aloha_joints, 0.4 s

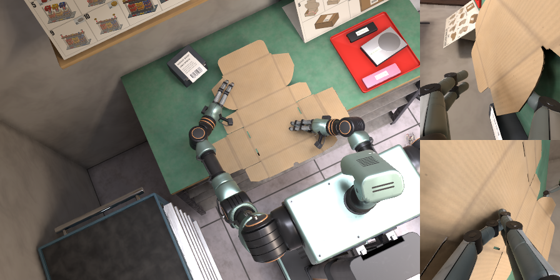R joints -19 -7 104 35 -58 -64, 424 -76 825, 49 55 -68, 45 50 74, 0, tips 0 20 140, 12 23 158, -12 23 158. L joints 20 6 59 82 -52 -97, 657 117 909, 61 -74 -29, -8 30 -95, 77, tips 0 48 145, 12 -46 146, -12 -46 147. Torso joints 801. Base. Camera -18 261 2571, 30 0 -95, -41 -90 -13
[0.357, 0.101, 1.034, 1.432, -0.911, -1.699, 0.61, 0.000, 0.048, 0.145, 0.012, -0.046, 0.146, -0.012, -0.046, 0.147, -0.323, -0.121, 1.812, 0.610, -1.013, -1.110, 0.00, 0.000, 0.020, 0.140, 0.012, 0.023, 0.158, -0.012, 0.023, 0.158, 0.801, 0.000, 0.000, 0.000]

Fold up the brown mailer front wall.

[0.330, 0.146, 1.107, 1.543, -1.098, -2.061, 0.60, 0.000, 0.046, 0.146, 0.012, -0.046, 0.146, -0.012, -0.046, 0.146, -0.315, -0.127, 1.793, 0.583, -1.017, -1.103, 0.00, 0.000, 0.036, 0.125, 0.012, 0.006, 0.155, -0.012, 0.003, 0.154, 0.801, 0.000, 0.000, 0.000]
